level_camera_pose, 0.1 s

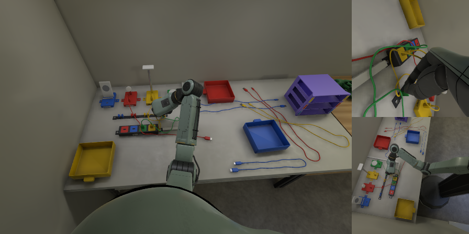R -81 676 556, -18 89 42, -94 -2 -35, 0, tips 18 48 149, 23 61 150, 8 53 76, -14 51 68. Base. Head -17 51. Camera 721, 0 78 62, 100 0 0
R480669389482589542406498465000t500500500i500500500m500500500r500500500 B500500500 E500500

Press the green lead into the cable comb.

R477669390489593535404498474000t503513496i503487495m500501500r500500499 E501500
